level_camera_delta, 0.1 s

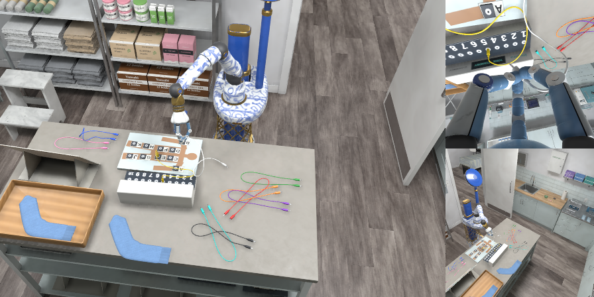R -185 1542 1363, 9 86 -51, 73 -41 -55, 0, tips 0 -5 142, 10 1 144, -9 1 144. Base. Camera 1796, 1 76 65, 100 -1 0

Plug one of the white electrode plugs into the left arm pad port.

R479546500493515472516t500515490i474490481m527488479 B500500500
